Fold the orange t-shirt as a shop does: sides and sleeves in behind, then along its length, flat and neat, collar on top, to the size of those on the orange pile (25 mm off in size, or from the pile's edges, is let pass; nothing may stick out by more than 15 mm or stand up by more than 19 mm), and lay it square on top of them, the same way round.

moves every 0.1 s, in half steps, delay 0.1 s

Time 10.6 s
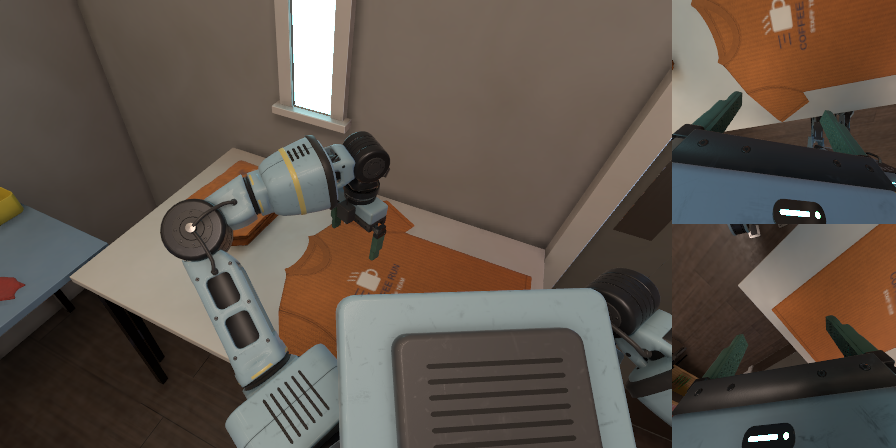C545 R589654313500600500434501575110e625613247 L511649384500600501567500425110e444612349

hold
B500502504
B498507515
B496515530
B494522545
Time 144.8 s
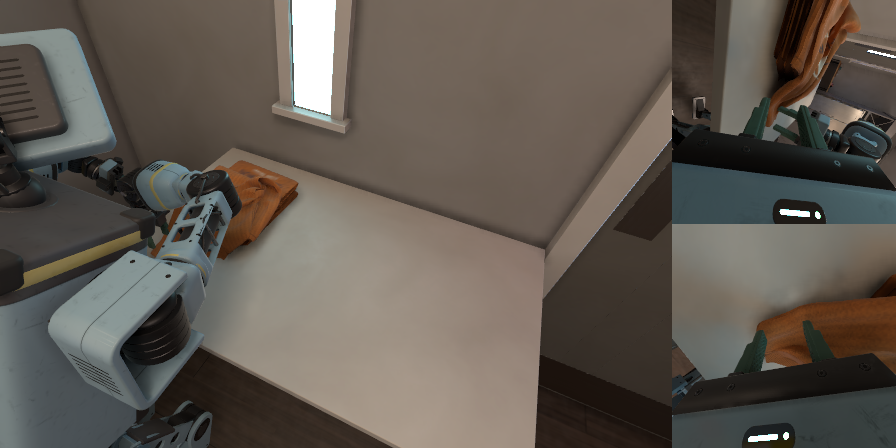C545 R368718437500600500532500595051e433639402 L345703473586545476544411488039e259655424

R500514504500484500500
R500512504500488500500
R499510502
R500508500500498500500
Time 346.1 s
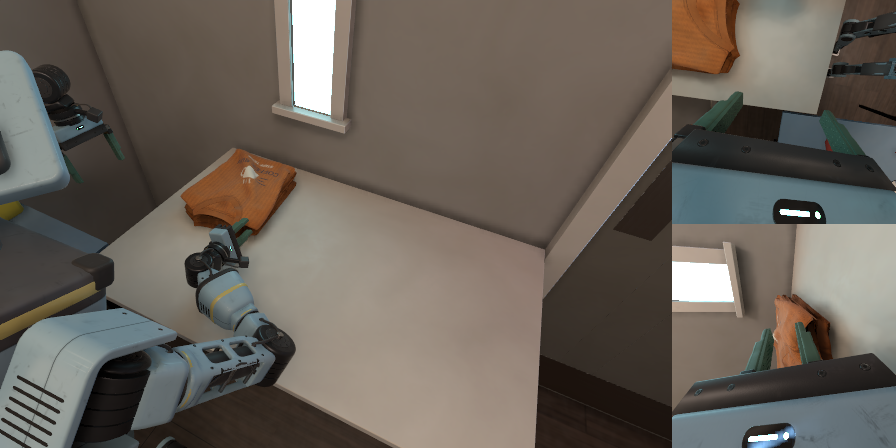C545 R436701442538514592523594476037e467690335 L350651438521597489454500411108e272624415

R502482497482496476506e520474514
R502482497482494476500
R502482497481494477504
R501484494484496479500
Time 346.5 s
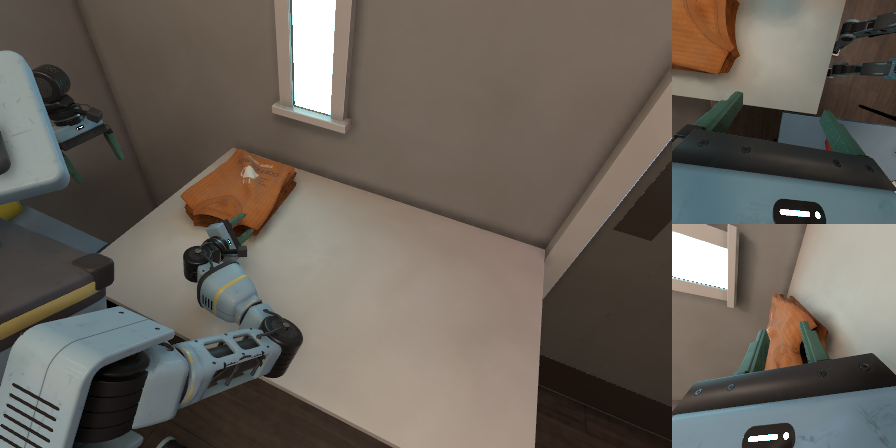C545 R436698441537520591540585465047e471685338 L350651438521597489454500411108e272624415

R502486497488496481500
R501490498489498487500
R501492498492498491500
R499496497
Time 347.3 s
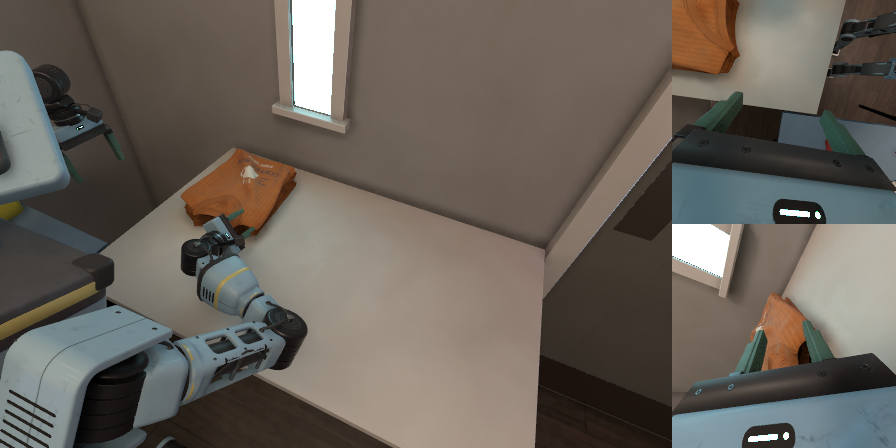C545 R437694440538525589552574458050e474681340 L350651438521597489454500411108e272624415

hold
R497498501498498495500
R494494503494496490507
R491490504491496488500
R488490505490494485507
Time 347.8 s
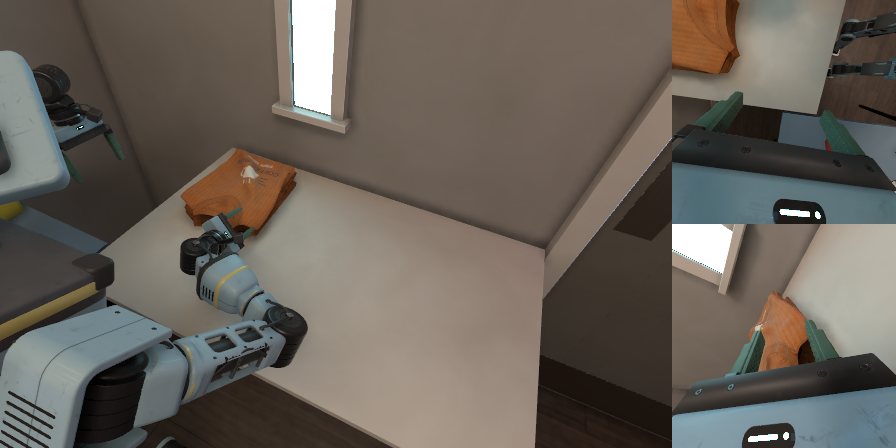C545 R436693441538525589556570457057e474680341 L350651438521597489454500411108e272624415

R484488507489492480500
R483486509485492478507
R483484509483492477500
R482484508484490475507
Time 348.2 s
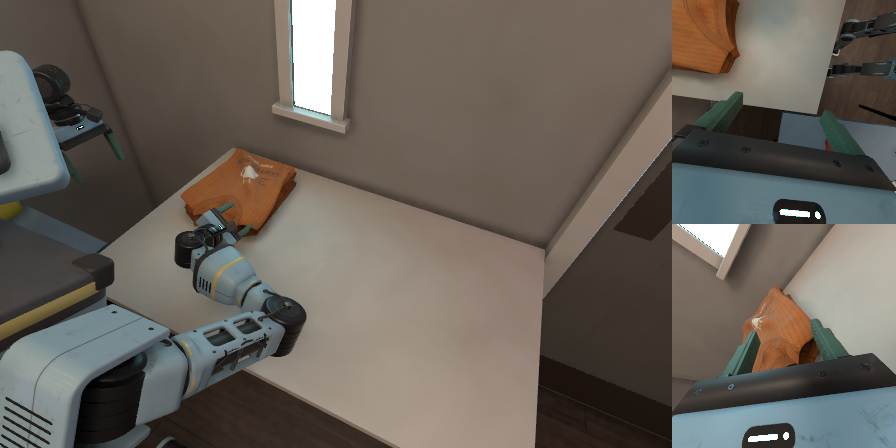C545 R433691442537528589569556454071e473676345 L350651438521597489454500411108e272624415

R482484508483490474500
R482484508483490474507e496468528
R482484508484490475500e494466527
R482484508484490475507
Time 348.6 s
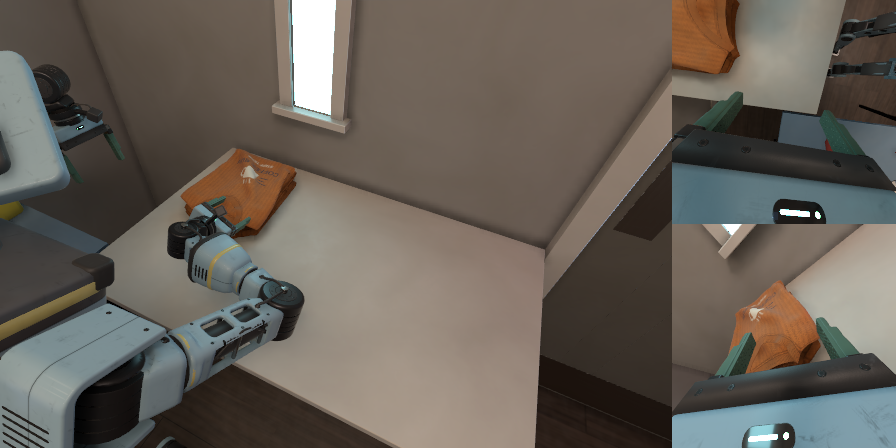C545 R429687444536532588581535454085e472670351 L350651438521597489454500411108e272624415

R483484509483490477500
R484486507485492478505
R485486505487492479500
R488488505488494481500
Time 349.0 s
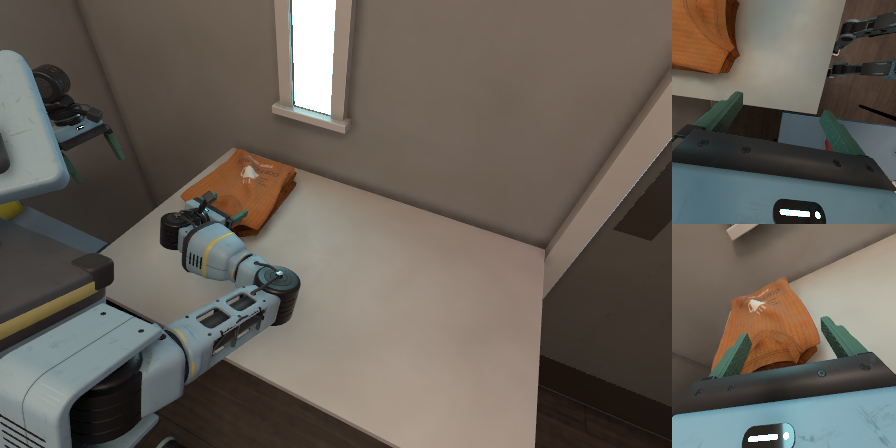C545 R425684446536535587589515457097e470664356 L350651438521597489454500411108e272624415

R491490504491496488500
R491494504493496492500
R496496502
R499498502499498497503
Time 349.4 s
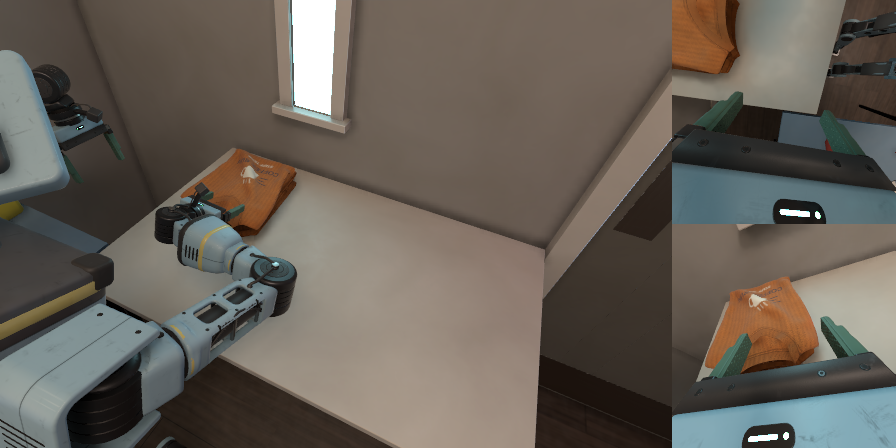C545 R423682447536537585591504460097e469661359 L350651438521597489454500411108e272624415

hold
R500500500500500500500
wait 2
R500500500
R498496503502500501500
R495490509505496503500
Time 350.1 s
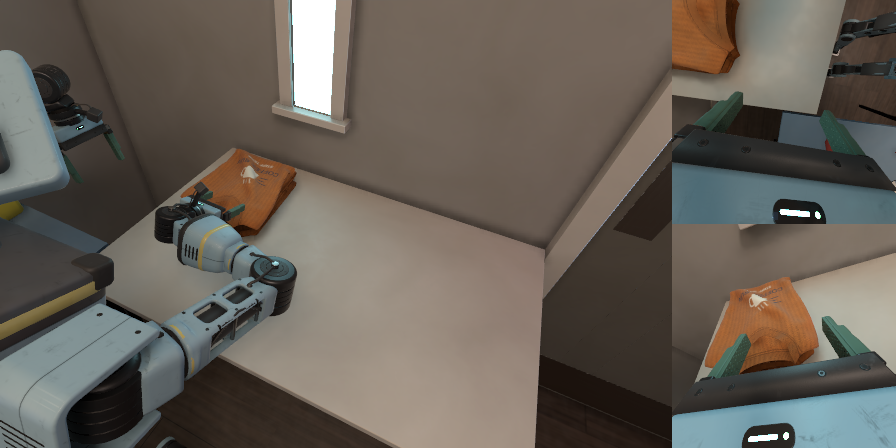C545 R423682447536537586592503460100e469660359 L350651438521597489454500411108e272624415

R489480515510492503500
R485472519514490503500e504484505
R480464523516488504500e503480506
R474456526518484505500e504480505
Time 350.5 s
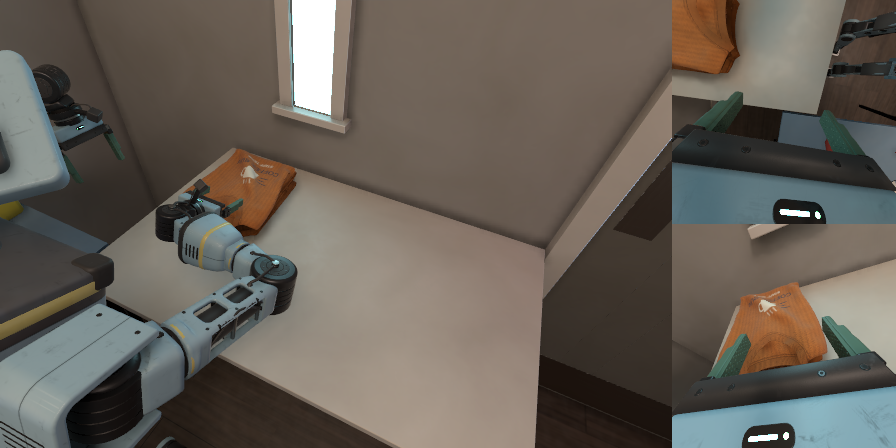C545 R421678450531532590593508465100e469659359 L350651438521597489454500411108e272624415

R468448528521480507500e505480503
R464442528523476508500e507476504
R457436526525472509500e509472505
R450430522526468508500e507470504
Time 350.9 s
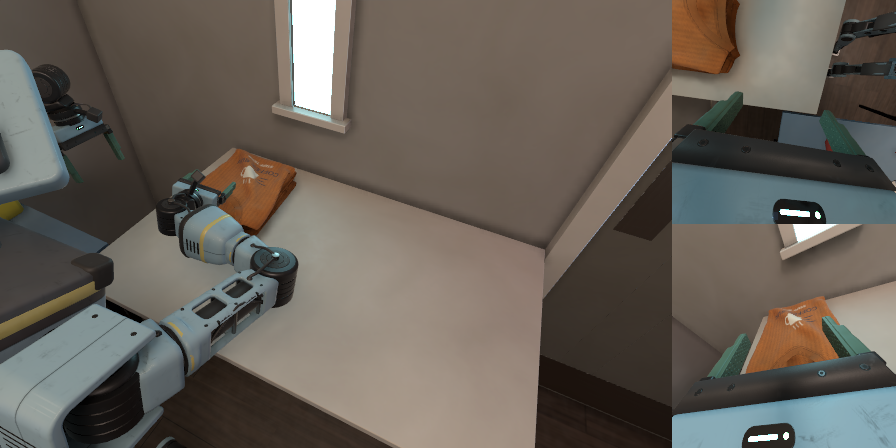C545 R414667456516519597597517480100e470654360 L350651438521597489454500411108e272624415

R443426516524466507500e507468504
R437424510524462507500e507464504
R434428504523458504500e507464504
R431428495521456500500e508460502
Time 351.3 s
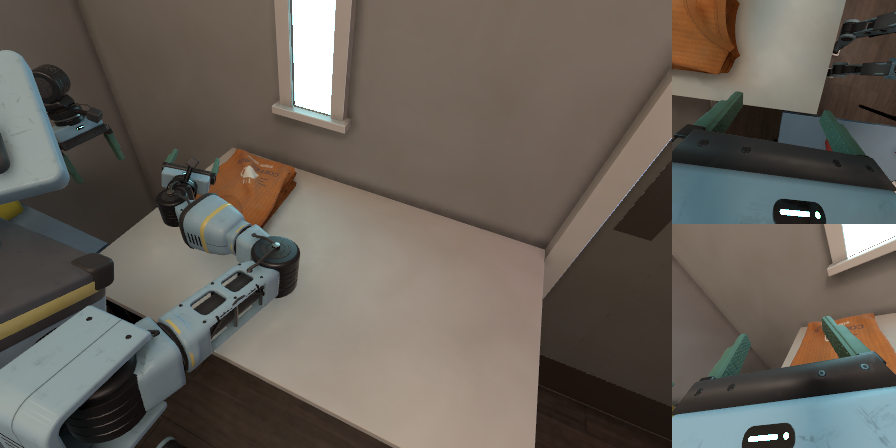C545 R402652459490501600597524509100e471647362 L350651438521597489454500411108e272624415

R428436485515452497500e509460500
R429442476512450495500e507458499
R431452468509450492500e507456499
R433462460505452487500e505456498
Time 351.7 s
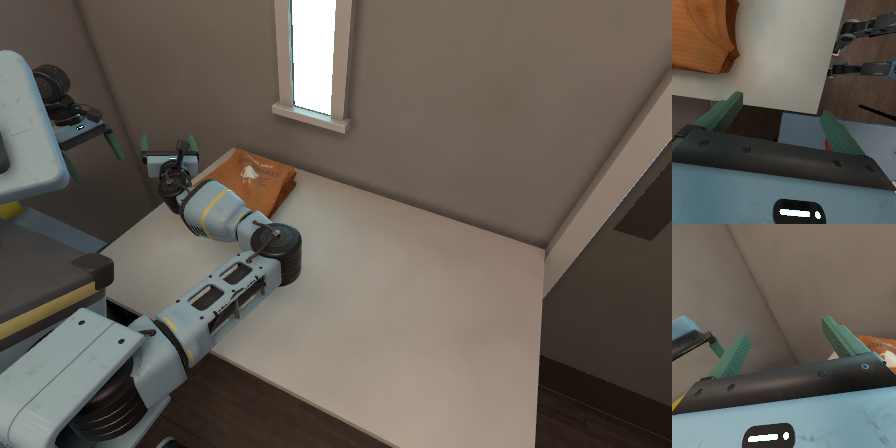C545 R386637457456490589587520545100e473638362 L350651438521597489454500411108e272624415

R441478455501452482500e503456499
R447486452498454478500e505454496
R458504449492458473500
R470510448489462471500
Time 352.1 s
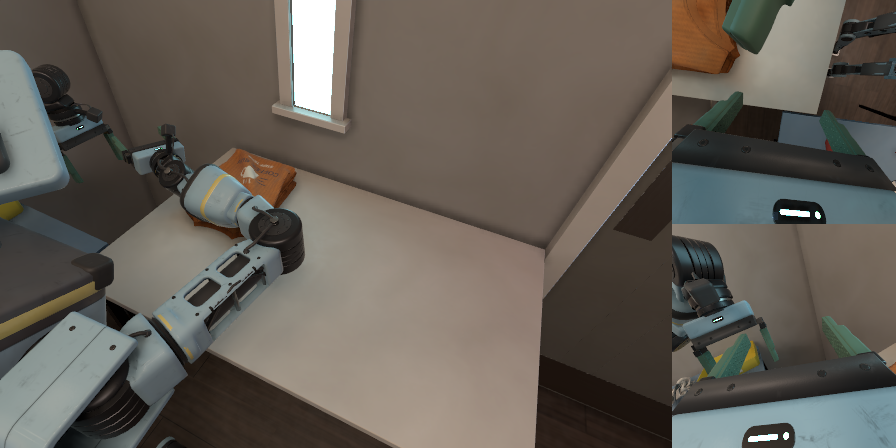C545 R373632447427496568568509573100e474628362 L350651438521597489454500411108e272624415

R482520451487464467500e501458494
R494528453484470463500e502462492
R509534457483476461500
R520536461482480460500e501460489
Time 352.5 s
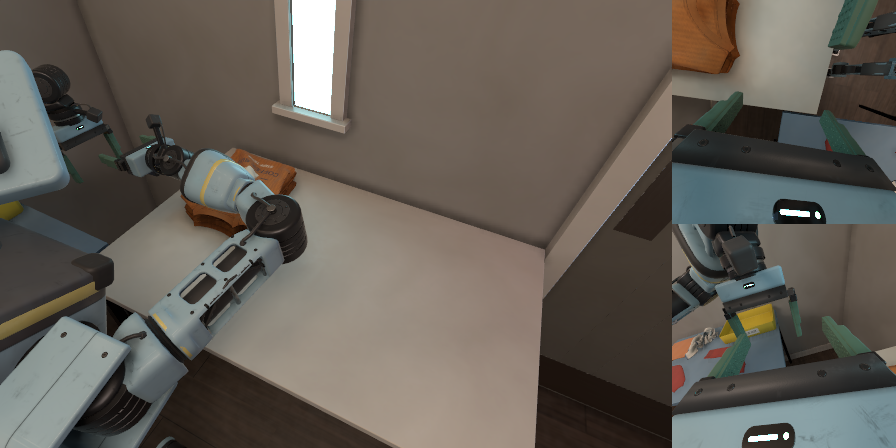C545 R369636436414521546548503588100e474619360 L350651438521597489454500411108e272624415

R530534464481486461500e499458490
R538532469482492460500e500460488
R545532473482494460500e499468490
R550526480482498462500e499470490
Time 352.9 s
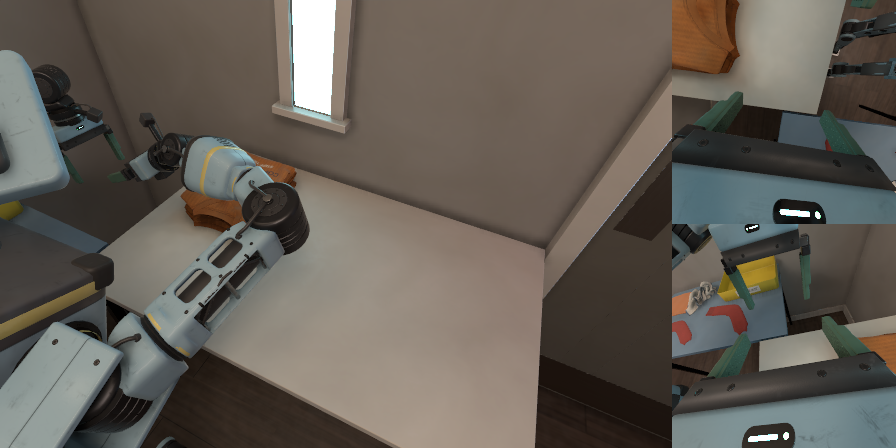C545 R375644428421552532539502592100e475610357 L350651438521597489454500411108e272624415

R552522481484502463500e499472490
R553516484487504467500e496470491
R551516487487504470500e498478492
R545506489490504473500e499478490
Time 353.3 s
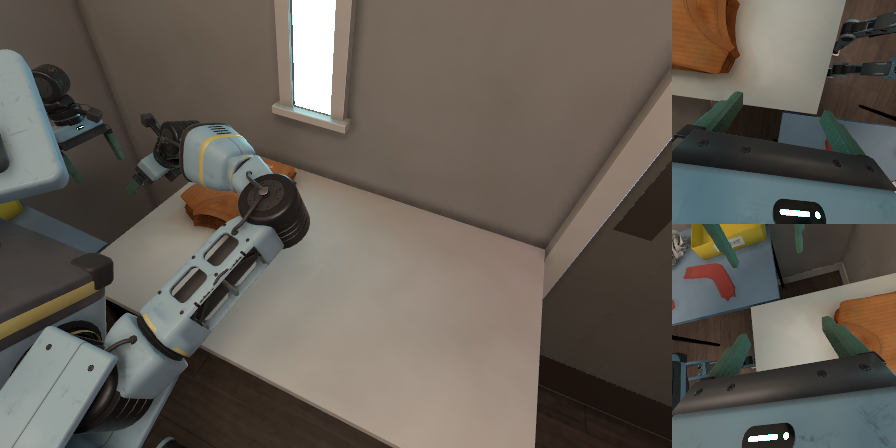C545 R387649424438575525540503592100e475604355 L350651438521597489454500411108e272624415

R542504491492506477500e498480492
R536504493493506480500e499486493
R528502495495504485500
R518500496497504489500
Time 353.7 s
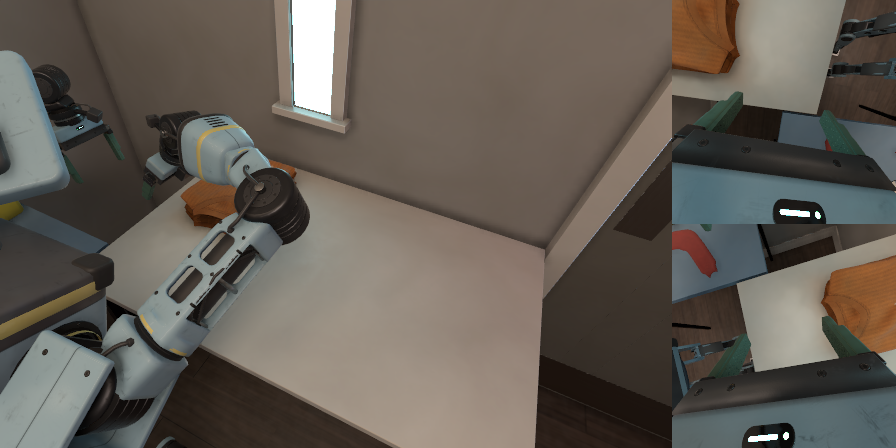C545 R396650422453586522544501590100e475600353 L350651438521597489454500411108e272624415

R511502497
R504500498499500497500
hold
hold
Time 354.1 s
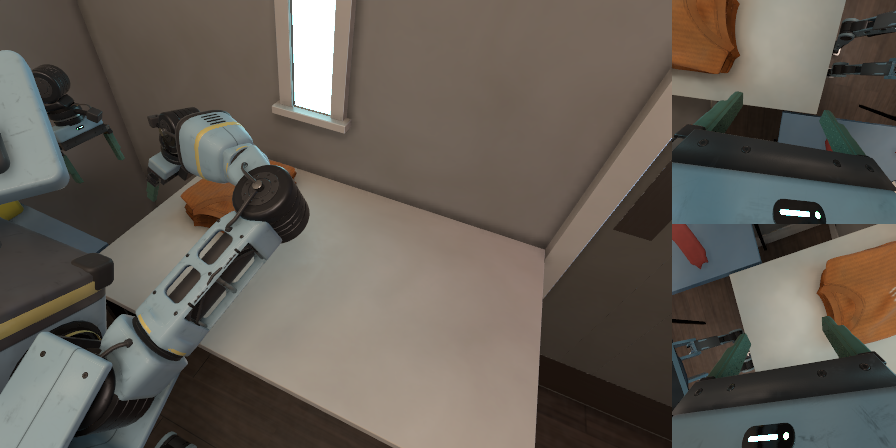C545 R399650422458588521546500589100e474599353 L350651438521597489454500411108e272624415

hold
B506500500
B516500500
B528500500
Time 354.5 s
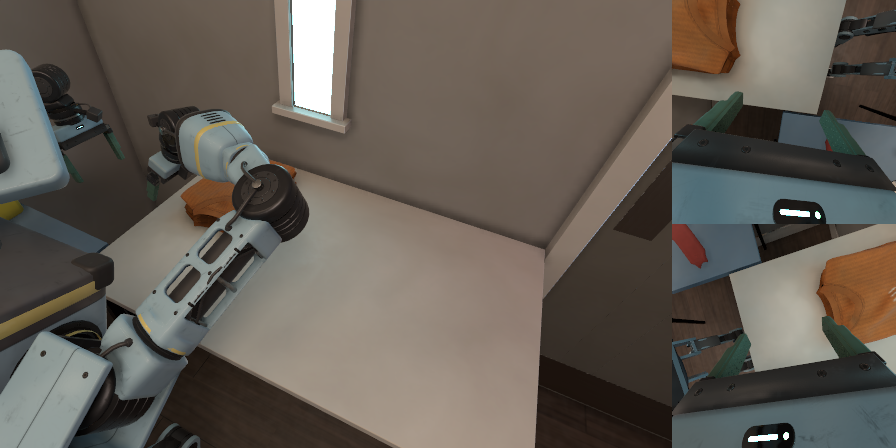C545 R399649422458588522545500589100e475599354 L350650438521597489454500411108e272624416

B539499500
B548499500
R502502504 B555499500
B561500500
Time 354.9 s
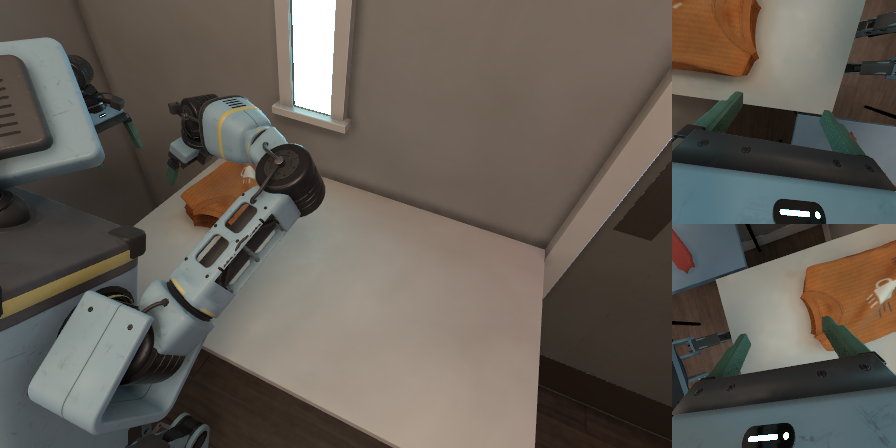C545 R407650440458588521545500589100e480599368 L357650455521597489454500411108e278624430

B564500501
B564499501
B562499500
B559499500
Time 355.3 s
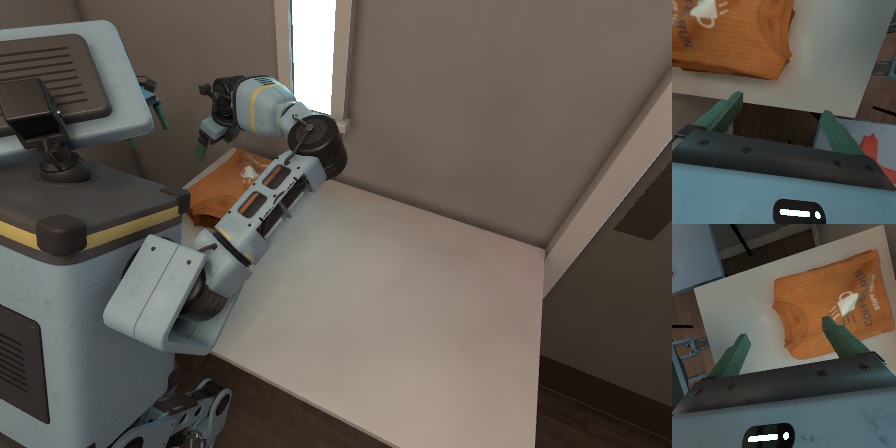C545 R417650466458588521545500589100e491599394 L367651482521597489454500411108e288624456

B553499500
B545500500
B534500500
B523500500
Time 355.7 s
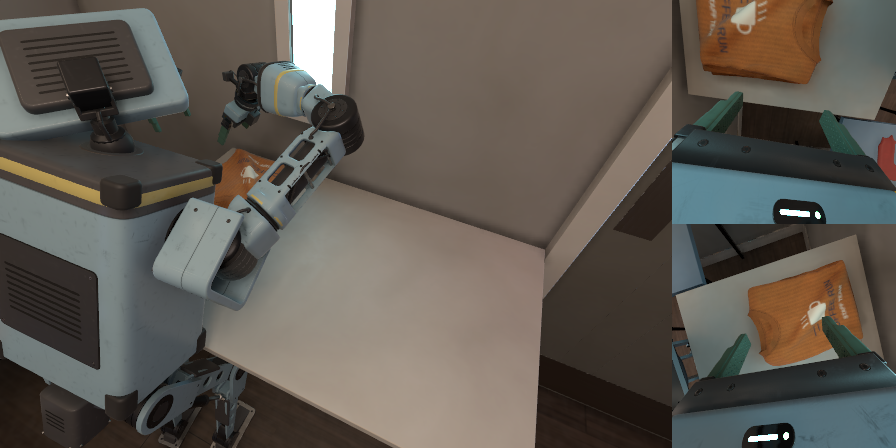C545 R425650487458588521545500589100e499599416 L376651503521597489454499411108e297624478

B512500500
hold
hold
hold
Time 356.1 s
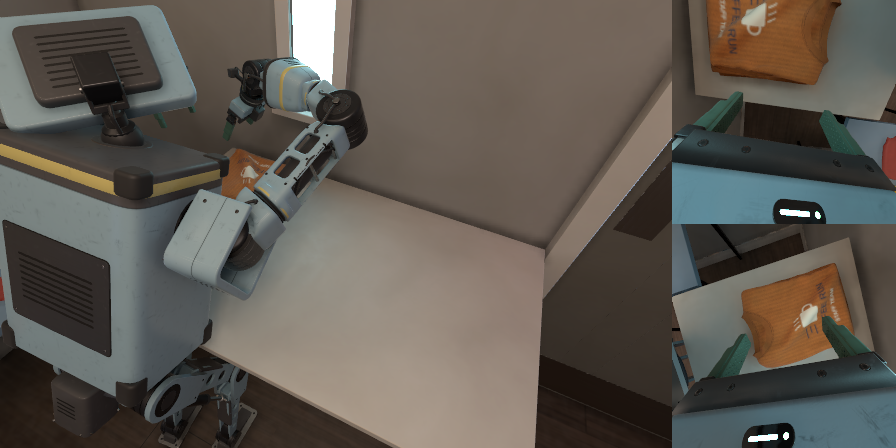C545 R427650491458588521545500589100e502599422 L377651506521597489454500411108e299624484

hold
hold
R510504503498500499500 L502506508 B500500500
R518508505498498496500 L502510513501500503500
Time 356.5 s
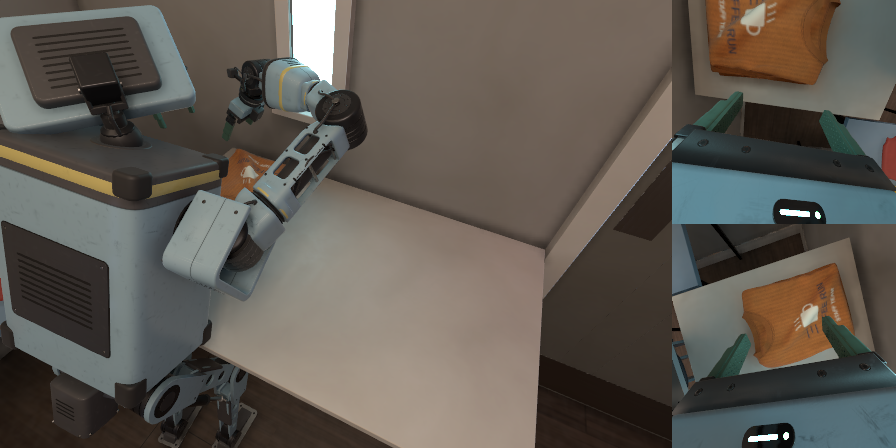C545 R427650490458588521545500589100e502599422 L377651506521597489454500411108e299624483

R526512508498498495500 L503514515501498503500
R531514511498498495500 L505518519501498503500
R534518513497500494500 L507522525501498503500
R536520514497498494500 L508522527502498504500
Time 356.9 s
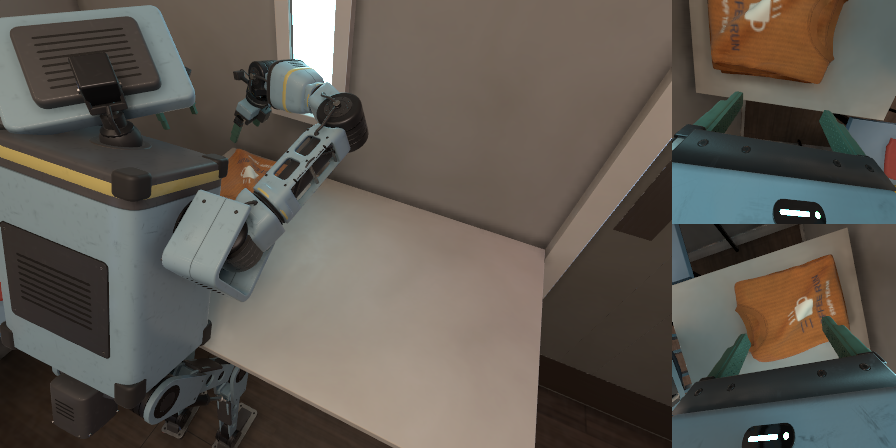C545 R433653492461590519544500590100e502600422 L378654510519598490455499411108e301625484

R540522514496498491500 L506524526502498504500
R545526514496498491500 L507528529502498504500
R547528515496498491500 L507532532502496504500
R548532516495498488500 L509536533504496505500
